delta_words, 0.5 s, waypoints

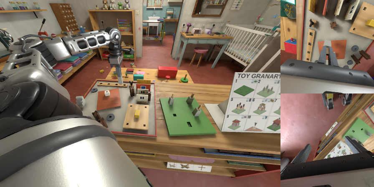R 362 95 -7, 0 100 0, -73 0 69, 110. L -128 306 502, -1 100 0, -4 0 -100, 8. Base. Head 43 43. Camera 480, 0 68 73, 100 0 0

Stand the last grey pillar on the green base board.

R right 0 L right 171 down 3 near 99 ccw 2 tipright 1 close 8 B500500500 E500500
